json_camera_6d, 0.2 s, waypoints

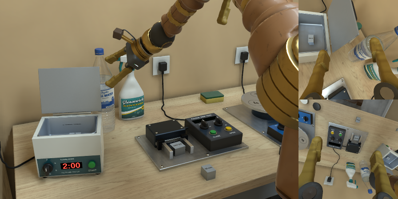R 234 -208 796, 1 92 39, -92 16 -36, 100. L -121 -88 976, -75 44 49, -10 -81 58, 85. Camera 1483, 0 -92 -39
{"right": {"position": [0.234, -0.208, 0.796], "rotation": [0.393, 0.361, -0.846, -0.920, 0.159, -0.359], "gripper": 0.100}, "left": {"position": [-0.121, -0.088, 0.976], "rotation": [-0.652, -0.390, -0.651, -0.096, -0.808, 0.581], "gripper": 0.085}}

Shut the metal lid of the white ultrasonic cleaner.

{"right": {"position": [0.234, -0.208, 0.796], "rotation": [0.393, 0.361, -0.846, -0.920, 0.158, -0.359], "gripper": 0.100}, "left": {"position": [-0.131, -0.083, 0.983], "rotation": [-0.652, -0.390, -0.650, -0.096, -0.808, 0.581], "gripper": 0.085}}
